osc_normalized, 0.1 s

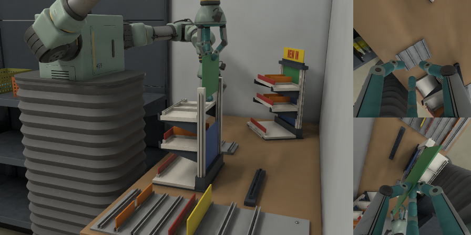R 480 -5 1158, 3 0 -100, -100 0 -3, 0, tips 0 -9 146, 6 4 145, -5 4 146. L 404 319 959, 19 0 -98, 98 3 19, 36, tips 0 26 147, 23 -13 146, -23 -13 146. Base. Camera 784 -1091 1260, -34 90 -25, 93 36 0

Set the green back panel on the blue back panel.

[0.001, -0.001, -0.085, 0.000, 0.000, 0.000, 0.68, 0.000, 0.000, 0.000, 0.000, 0.000, 0.000, 0.000, 0.000, 0.000, 0.000, 0.000, 0.000, 0.000, 0.000, 0.000, 0.49, 0.000, 0.000, 0.000, 0.000, 0.000, 0.000, 0.000, 0.000, 0.000, 0.000, 0.000, 0.000]
